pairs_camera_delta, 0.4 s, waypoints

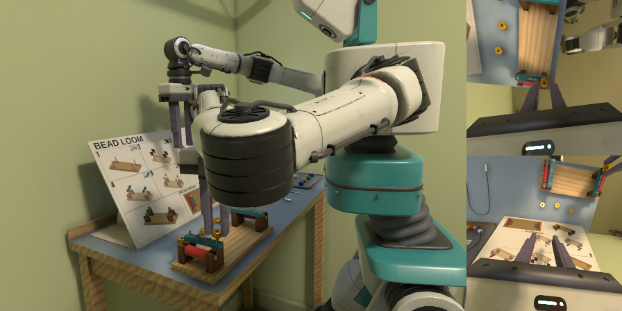R -143 -38 879, 4 98 18, -53 17 -83, 43. L -34 150 621, 3 98 18, 96 2 -29, 24. Base. Camera 358, -4 -98 -18

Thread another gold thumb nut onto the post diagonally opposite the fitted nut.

R: position x=+1 y=+0 z=+0 rotation rx=+0.5 ry=+0.1 rz=-0.1 | L: position x=+0 y=+4 z=+1 rotation rx=-0.3 ry=+0.6 rz=-0.2 grip=-23 | base forward=+0 left=+0 turn_left=+0.0
